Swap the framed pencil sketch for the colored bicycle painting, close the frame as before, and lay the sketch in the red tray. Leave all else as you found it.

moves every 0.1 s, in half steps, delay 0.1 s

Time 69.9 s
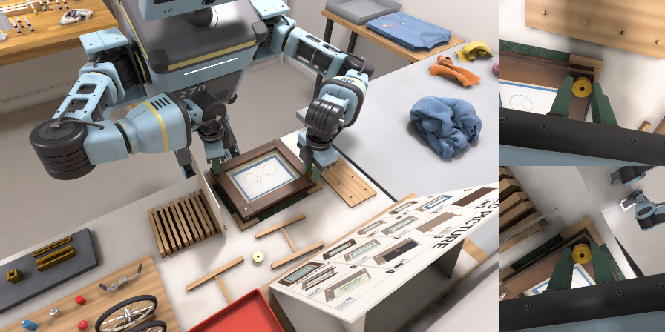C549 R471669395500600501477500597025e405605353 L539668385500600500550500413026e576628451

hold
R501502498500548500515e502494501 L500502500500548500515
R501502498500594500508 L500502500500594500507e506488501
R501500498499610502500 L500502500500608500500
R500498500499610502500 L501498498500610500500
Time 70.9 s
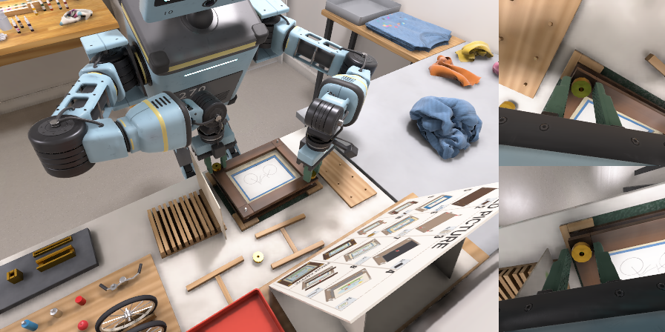C549 R471669395501600500591500541033e406603353 L539668385500600500425500434033e577625451

R500500500499610502500e504492500 L500500500502610501500e503490502
R500500500499608502500 L500500500502610501500
R500500500500610500500 L502500501500608500500
R500500500500610500500e502498501 L500500500500608500500
R500500500500610500500 L500500500502610501500
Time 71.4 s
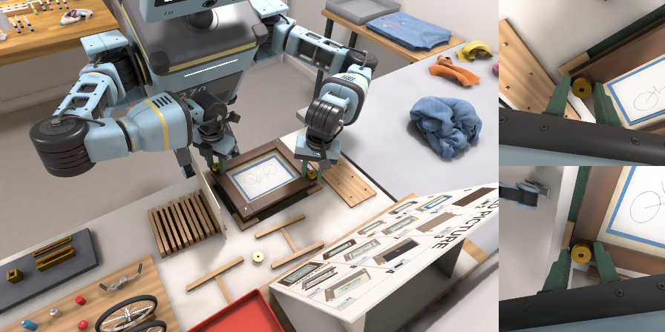C549 R471669395500600499581500441033e406603353 L539668385500600500406500533033e578623451

R500500500500608500500e502492501 L500500500502610501500e502486501
R500500500500608500500 L500500500500610500500
R500500500500610500500 L500500500500610500500
R500500500500610500500e500496500 L500502500502610501500
R500500500500610500500 L500500500500608500500
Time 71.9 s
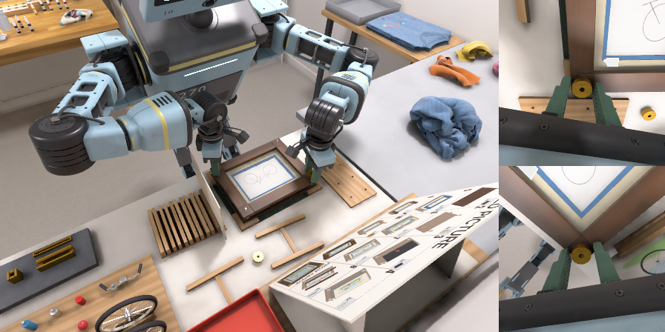C549 R471669395499600500490500401033e406602353 L539668385500600500482500598033e578621451

R500500500500610500500 L500498500500608500500
R500500500500610500500e500496500 L500500500500610500500
R500500500500608500500 L500500500502610501500
R500500500500608500500e497490501 L500500500502610501500
R500500500500610500500 L500500500500608500500e503492502
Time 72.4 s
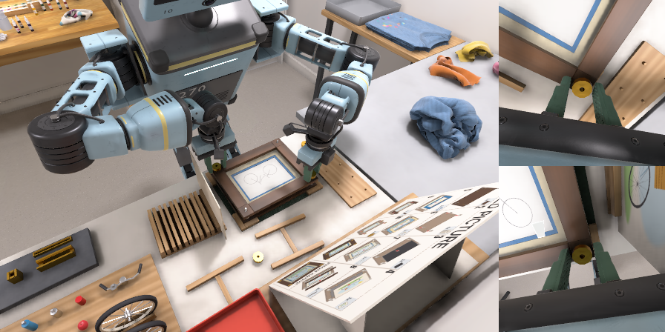C549 R471669395500600500409500459033e406601354 L539668385500600500576500565033e578620451

R501498503500610500500 L500498500499608502500
R502498501500602500500 L501498498499602502500
R500502500500562500500 L500504500502564501500
R498500499500514500487 L500500500500514500487
R498500499501456498500 L500500500500456500500
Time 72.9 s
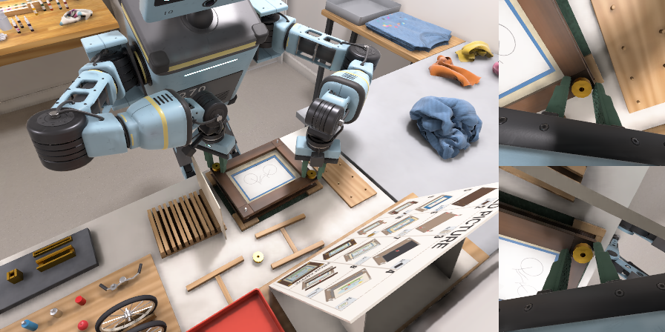C549 R471669395500600500411500546033e406599354 L539668385500600500598500481032e578619452

R500500500501412498500 L500500500500412500500e500498500
R501500498500394500493 L500500500501394498500
R501500498500390500500e503500502 L500500500499390497491
R501500498500390500500 L500500500498390499500
R501500498498390499500 L500500500500390500500
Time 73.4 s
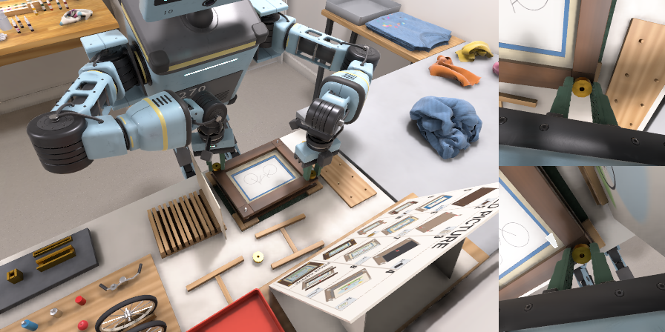C549 R471669395500600501404500473024e406600354 L539668385500600500584500554026e578620451

R501500498500390500500e500504500 L500500500500390500500e499502497
R501500498500390500500 L498500499500392500500
R501500498501392498500e501502498 L498500499500392500500
R501500498501392498500 L498500499498390499500
R501502498501390498500 L498500499498390499500
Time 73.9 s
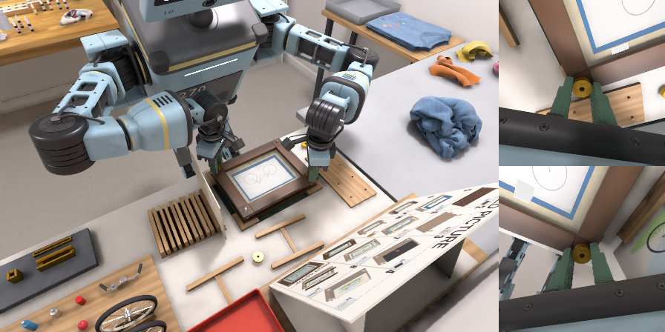C549 R471669395499600500485500401024e406602354 L539668385500600500485500599026e578622451

R501502498501390498500e498502499 L498500499500390500500e500500500
R501502498501390498500 L498500499500390500500
R501502498501390498500 L498500499498392499500
R501502498501390498500e500500500 L498500499498390499500
R501502498500390500500 L499500497498390499500e498504499
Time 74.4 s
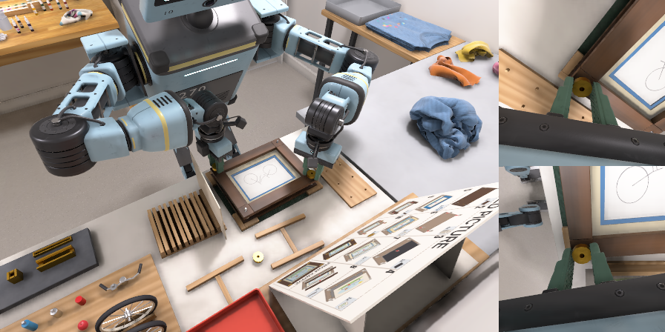C549 R471669395499600500572500430024e406603353 L539668386500600500411500546026e578623451

R501502498500390500500 L499500497498392499500
R502502497501392498500 L499502497498392499500
R502502497501392498500 L498502499498390499500e500506500
R502502497501390498500 L498502499498390499500
R501502498501390498500e496498500 L500502500500390500500
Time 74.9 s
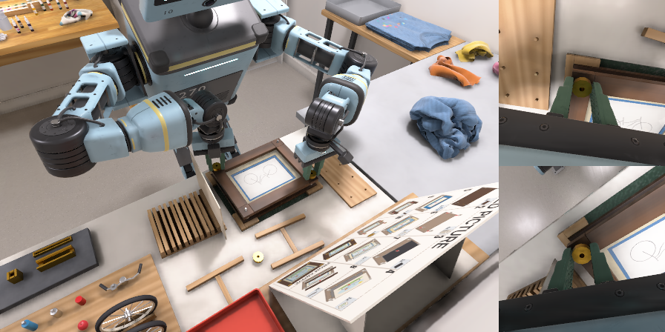C549 R471669395500600500593500537024e406604353 L539668385500600500422500438026e577625451

R501502498499390497500 L500502500500390500500
R501502498498390499500 L501502498500390500500
R501502498500392500500 L500502500500392500500
R501502498500392500500e498502499 L501502498500390500500e501508498
R501500498501398498500 L500500500500398500500
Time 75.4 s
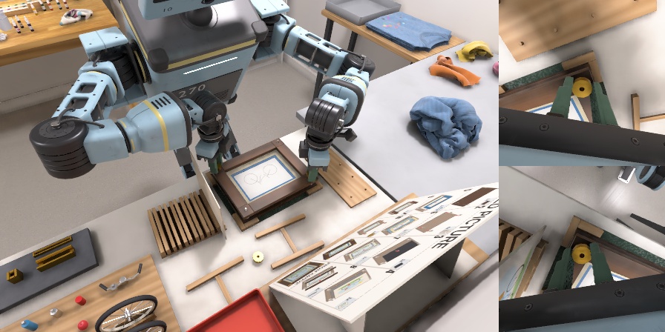C549 R471669395500600500524500597024e406604353 L539668385500600500504500400026e576627451

R501492498501436498500 L500492500500438500500
R501484498500478500500 L500484500500478500500
R500486500 L500486500
hold
hold
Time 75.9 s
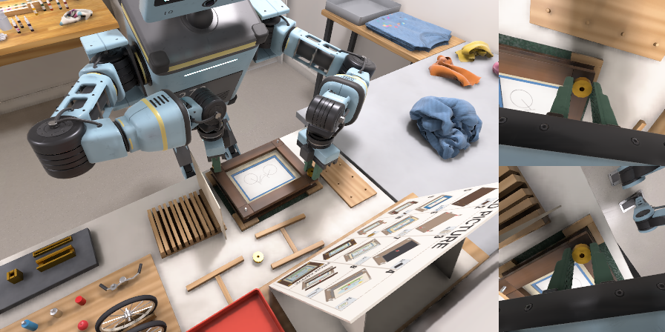C549 R471667395500600500475500597024e405603353 L539666385499600500551500414026e577627451

hold
hold
R521486471500536500500 L509484489500512500500
R542474439500570500500e506484501 L519472479500526500500
R553480419500580500500e513486501 L528480467500530500500
R558494413500582500500e522494501 L533496459501528498500
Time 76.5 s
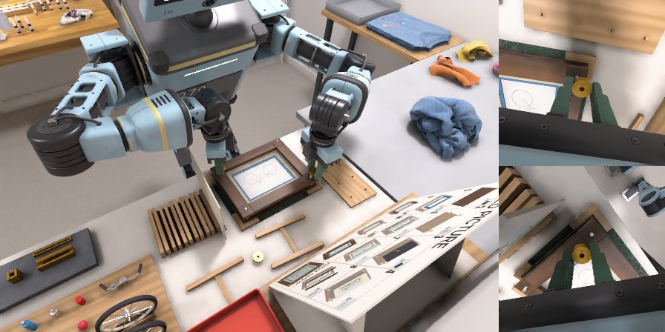C549 R475664389500600500502500600024e406602353 L541662383499600500543500410026e576625450

R561500408500582500500e531498502 L535500455501528498500
R561500408498582499500e537498503 L535500455498530499500
R561500408498582499500e544500504 L537500454498530499500
R561498408498580499500 L535502455500528500500
R561500408498580499500 L534508457500528500500
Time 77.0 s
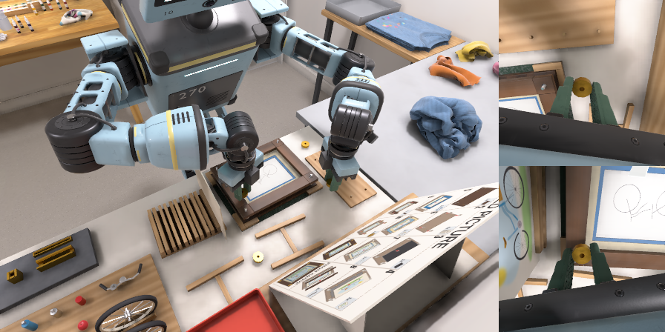C549 R492663364500600500572500569024e415601355 L551662371500600500516500401026e572621444

R560502410498582499500 L532516460498530499500
R558510413500580500500e572512520 L522532473498530499500
R554522420499578502500e579516526 L513544485500528500500
R536556445497580501500e558532519 L506554494500528500500
R517588475497578501500e531544511 L501556498500526500500
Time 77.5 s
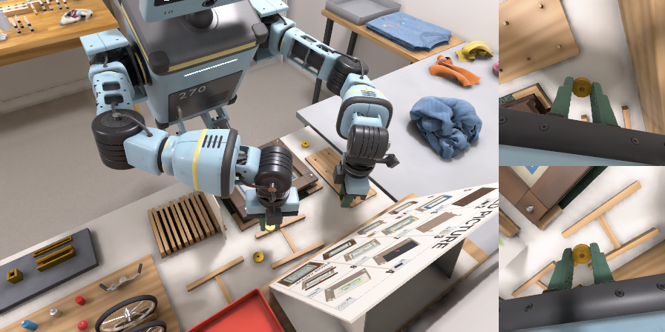C549 R509665340500600501600500499024e434605360 L558669362500600500488500401026e566622438

R505574491498550499500 L498544499500518500500
R501540498498518499500 L498526499
R499522502 L499518502
R499514502 L499510502
L500506500
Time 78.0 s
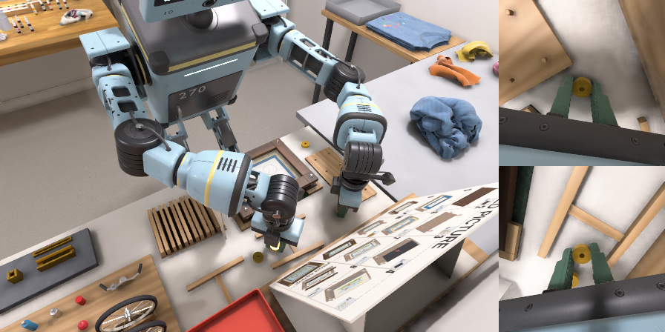C549 R511680337500600499592500462024e438613361 L558679362500600500475500403026e565627438

hold
hold
R500504500500500500514 L500502500500500500514
R500504500500500500512 L500502500500500500510
hold
